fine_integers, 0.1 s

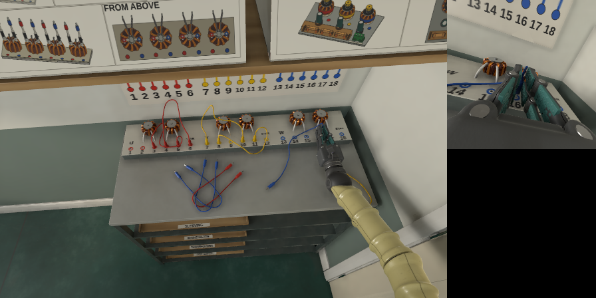R 1015 -472 78, 96 26 0, 26 -96 0, 10. Base. Camera 302 -233 965, 53 13 -84, 20 -98 -3
101472,-47173,7779,-20762,-2791,-20834,1044,0,0,0

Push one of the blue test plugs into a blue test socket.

101424,-47181,6904,-20843,-2799,-20738,672,6,5,2
